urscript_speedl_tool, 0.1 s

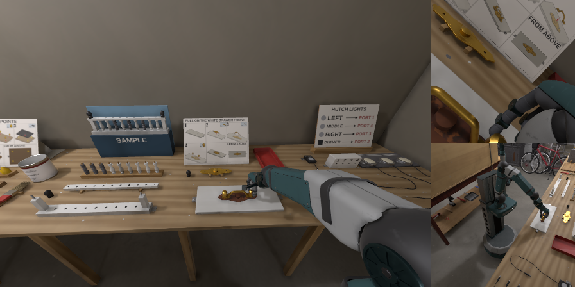R 170 548 466, 0 100 0, -1 0 100, 6, tips 6 31 124, 24 62 126, 7 43 70. Base. Head 12 31. Camera 1453, 0 52 86, 100 0 0

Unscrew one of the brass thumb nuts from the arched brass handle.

speedl(in_tool([0.000, 0.000, 0.000, 0.00, 0.00, 0.00]), a=5)
rq_move(255)
set_thumb([-0.006, 0.009, 0.003])
set_index([0.000, 0.000, 0.000])
set_middle([0.000, 0.000, 0.000])
set_base([0.000, 0.000, 0.00])
set_head([0.00, 0.00])
